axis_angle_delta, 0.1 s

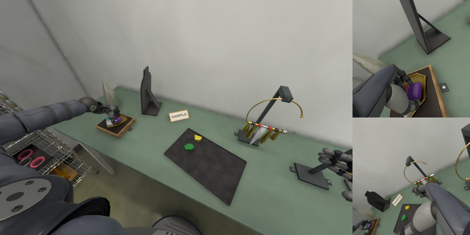R 334 -279 355, 20 94 -28, 95 -26 -16, 96, tips 15 -12 123, 21 106 124, 4 106 125, -13 107 122, -28 104 102. L 511 551 88, -1 0 -100, -98 -20 1, 23, tips 15 -20 125, 15 -74 125, 7 -44 66, -10 -41 59, -22 -41 54. Base. Camera 128 26 619, 68 22 -70, 31 -95 0

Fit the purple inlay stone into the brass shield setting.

right position: 0.0 0.0 0.0; thumb: 0.0 0.0 0.0
left position: 0.0 -0.1 -1.1; rotation: -0.90 0.29 -0.31 0.1; gripper: 0.9; thumb: 0.0 -0.7 -0.1; index: 0.0 0.7 -0.1; middle: 0.0 0.0 0.0; ring: 0.0 0.0 0.0; little: 0.0 0.0 0.0
